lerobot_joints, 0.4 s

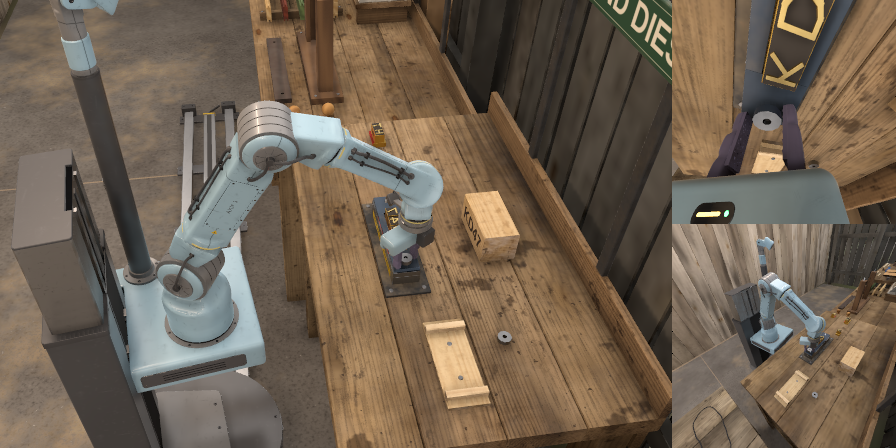R joints 33 23 27 105 -30 63 50, 516 -102 68, 0 0 -100, 92 38 0, 36. Torso joints 398. Base. Camera 82 -1012 1084, 21 70 -68, 96 -28 0
{"j1.pos": 33.4, "j2.pos": 23.3, "j3.pos": 27.2, "j4.pos": 105.3, "j5.pos": -30.0, "j6.pos": 63.5, "j7.pos": 49.8, "grip.pos": 50, "t1.pos": 397.9, "forward.pos": 0.0, "left.pos": 0.0, "turn_left.pos": 0.0}

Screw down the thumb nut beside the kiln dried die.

{"j1.pos": 41.9, "j2.pos": 24.0, "j3.pos": 39.4, "j4.pos": 107.9, "j5.pos": -35.5, "j6.pos": 63.9, "j7.pos": 4.8, "grip.pos": 50, "t1.pos": 398.0, "forward.pos": 0.0, "left.pos": 0.0, "turn_left.pos": 0.0}
